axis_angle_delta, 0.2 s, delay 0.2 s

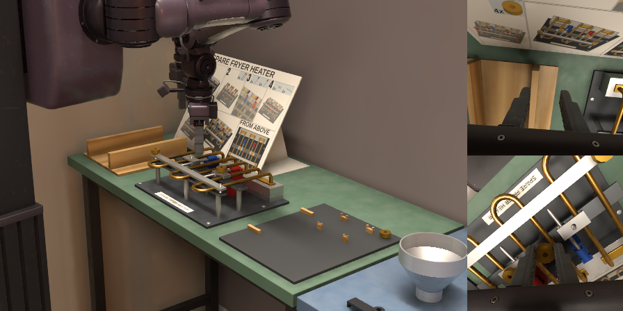R 433 -18 129, -1 0 -100, 69 73 0, 23. L 615 219 152, 0 0 -100, -17 -99 0, 38. Base. Camera -755 -1248 702, 69 65 -33, 68 -73 0

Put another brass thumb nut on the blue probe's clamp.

right position: 1.8 4.6 -1.3; rotation: 0.00 -0.02 1.00 16.7; gripper: 0.0
left position: 0.0 0.1 0.0; rotation: -0.97 0.24 0.09 0.1
base: 0.0 0.0 0.0
